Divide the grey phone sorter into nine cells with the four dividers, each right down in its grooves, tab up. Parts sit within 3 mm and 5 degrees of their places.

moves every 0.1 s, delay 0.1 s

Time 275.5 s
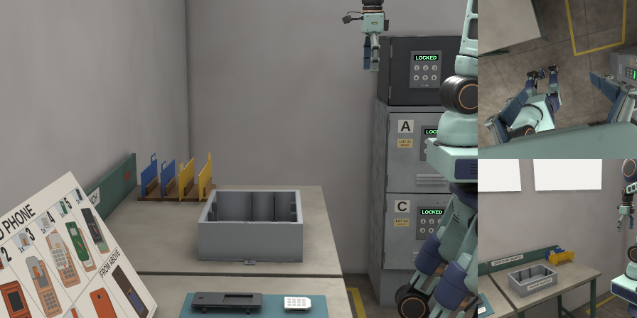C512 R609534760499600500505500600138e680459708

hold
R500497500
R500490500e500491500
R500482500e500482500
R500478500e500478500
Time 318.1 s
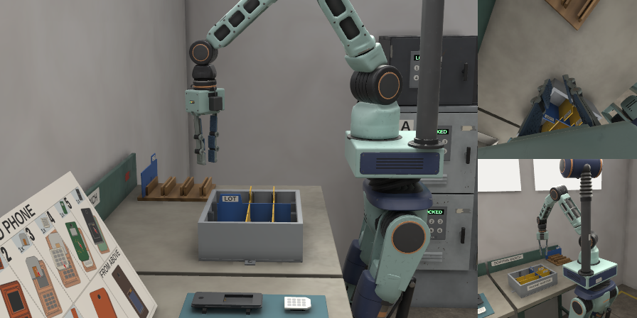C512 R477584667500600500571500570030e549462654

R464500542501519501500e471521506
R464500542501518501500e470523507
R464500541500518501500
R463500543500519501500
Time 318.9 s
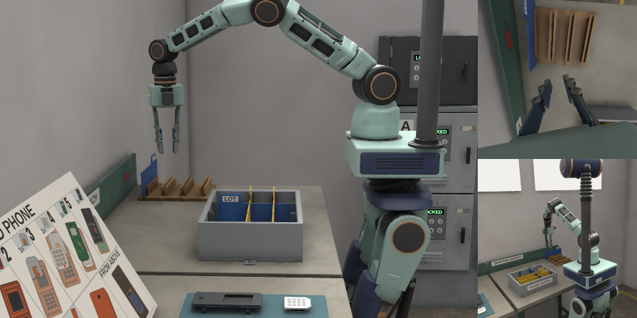C512 R446584704500600500598500521030e522484667

R464503541500518501500
R469506535501516501500
R476508527501513501500
R484508516500508501500
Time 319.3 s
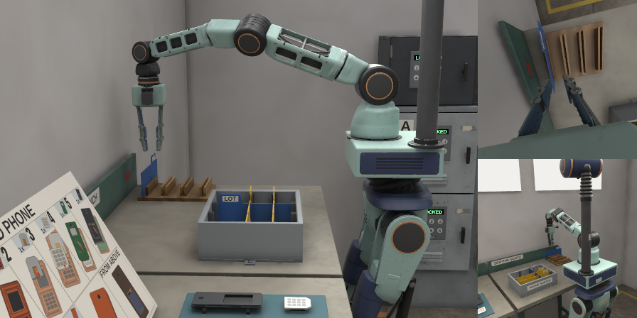C512 R432586720501600500600499495030e512503682

R491508509500504501500
R495506504
R498503501500500501500
hold
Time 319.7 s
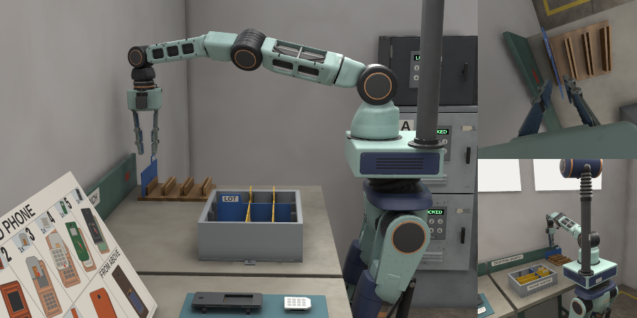C512 R429589724500600500599500489030e510513690

hold
hold
hold
R500505500
R500512500
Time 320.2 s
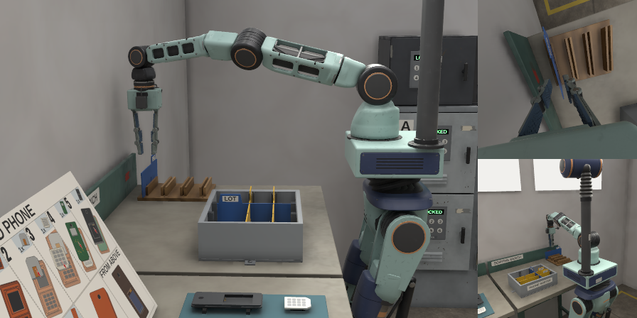C512 R429589724500600500599500490030e510513689

R499523500
R499530500
R499531501
R499526500
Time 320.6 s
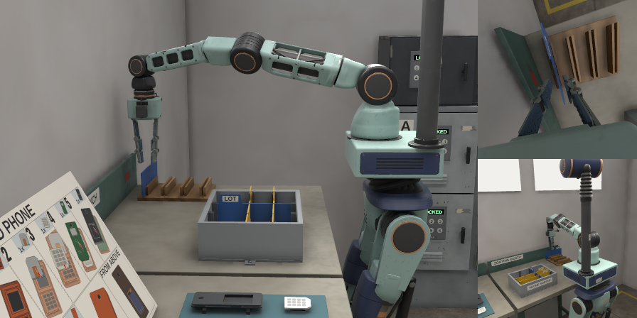C512 R429598724500600500599500490030e509516689

R500518500
R500509500
R500503500
hold
